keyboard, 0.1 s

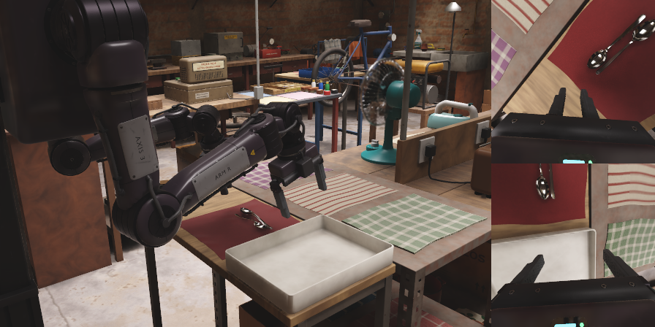R 121 405 989, 25 95 18, 77 -31 56, 110. L -71 461 1227, 20 97 14, -26 18 -95, 26. Base. Camera 526, -1 30 95, 100 3 0

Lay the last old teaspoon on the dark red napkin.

L> a7 w9 k1 q3
